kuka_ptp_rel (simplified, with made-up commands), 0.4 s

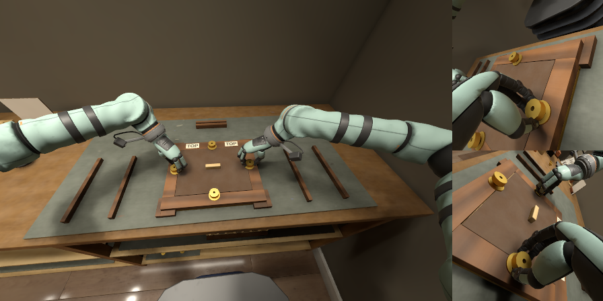R joints 80 69 -69 111 117 -57 -10, 484 -126 53, 0 0 -100, 20 98 0, 19, tips 13 23 104, 21 55 105, 5 55 105. L joints 87 57 -75 90 152 -87 -54, 486 121 51, 0 -1 -100, 55 84 0, 14, tips 6 -26 103, 21 -55 106, 4 -49 104. Torso joints 186. Base. Camera 185 -9 461, 66 -8 -75, -9 -100 2

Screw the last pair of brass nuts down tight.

R: PTP_REL {A1 0.08, A2 -0.17, A3 -0.07, A4 -0.10, A5 -0.08, A6 -0.05, A7 0.13}
R: GRIP(4.2)
R: SET_thumb({thumb_x 0.9, thumb_y 5.4, thumb_z -3.3})
R: SET_index({index_x -1.0, index_y -4.0, index_z -1.9})
R: SET_middle({middle_x -0.4, middle_y -3.9, middle_z -1.9})
L: PTP_REL {A1 0.17, A2 -0.23, A3 -0.11, A4 -0.58, A5 0.50, A6 -0.91, A7 -0.21}
L: GRIP(0.0)
L: SET_thumb({thumb_x 8.0, thumb_y 0.7, thumb_z 2.9})
L: SET_index({index_x 0.1, index_y 1.9, index_z -0.5})
L: SET_middle({middle_x 0.4, middle_y 3.9, middle_z -1.3})
